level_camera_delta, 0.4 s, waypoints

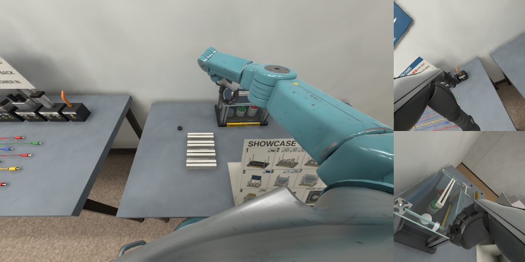R 152 429 535, 0 100 1, 98 0 -20, 20, tips 14 29 124, 24 64 125, 6 64 125. L -480 178 142, 0 100 0, 34 0 -94, 96, tips 15 12 123, 21 -106 124, 4 -106 125. Base. Head -20 52. Camera 1391, 0 79 62, 100 0 0

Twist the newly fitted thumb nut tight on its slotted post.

R499500501500472501504t500498500i500503500m500502500 L500500500
